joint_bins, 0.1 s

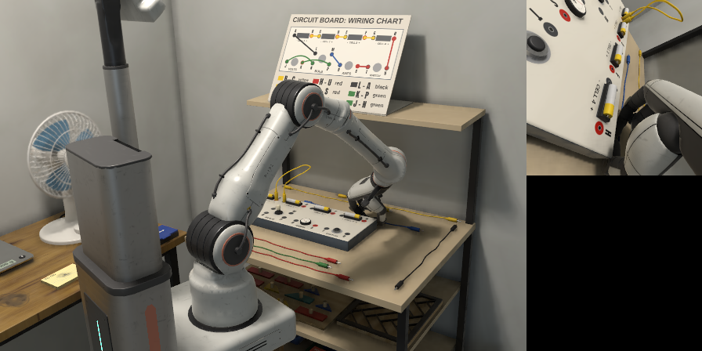R joints -2 36 94 48 50 -153, 724 153 751, 40 1 -92, 1 100 1, 0, tips 24 52 154, 27 78 155, 9 64 89, -14 61 79, -31 59 72. Torso joints 380. Camera -537 -967 1519, 56 75 -34, 79 -61 -5

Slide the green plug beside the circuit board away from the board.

128 128 128 128 128 128 0 128 128 128 128 128 128 128 128 128 128 128 128 128 128 128 128
